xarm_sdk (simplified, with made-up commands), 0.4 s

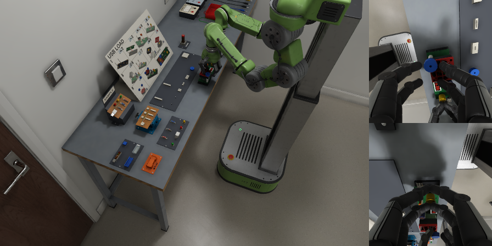R 387 -74 903, 1 35 -93, -100 1 -1, 0, tips 18 -7 146, 18 6 146, -18 5 144, -18 -8 144. L 373 54 931, 0 0 -100, 98 -22 0, 30, tips 19 23 147, 18 -23 146, -18 -22 147, -18 22 147. Base. Camera 87 1127 1997, 22 -54 -81, -93 -37 -1
right.set_servo_cartesian([387.3, -73.6, 903.1, -179.5, 20.8, -90.1])
right.set_gripper_position(0)
right.move_thumb(18.5, -7.2, 145.9)
right.move_index(18.4, 5.8, 146.2)
right.move_middle(-18.4, 5.1, 144.2)
right.move_ring(-18.4, -8.0, 144.3)
left.set_servo_cartesian([373.0, 54.1, 931.4, -179.9, 0.0, 77.6])
left.set_gripper_position(204)
left.move_thumb(18.9, 22.8, 146.9)
left.move_index(18.4, -23.5, 146.5)
left.move_middle(-18.4, -22.3, 146.6)
left.move_ring(-18.4, 21.9, 146.8)
base.move(0.0, 0.0, 0.0)

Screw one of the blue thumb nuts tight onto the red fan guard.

right.set_servo_cartesian([385.7, -74.4, 895.7, -180.0, 20.1, -90.3])
right.move_thumb(18.5, -4.5, 144.8)
right.move_index(18.4, 3.0, 145.2)
right.move_middle(-18.4, 3.2, 144.7)
right.move_ring(-18.4, -6.7, 144.6)
left.set_servo_cartesian([388.7, 58.2, 931.2, -179.9, -0.1, 130.7])
left.set_gripper_position(203)
left.move_thumb(18.9, 23.5, 146.9)
left.move_index(18.4, -23.6, 146.6)
left.move_middle(-18.4, -22.4, 146.7)
left.move_ring(-18.4, 22.1, 146.8)
base.move(0.1, 0.0, 0.0)
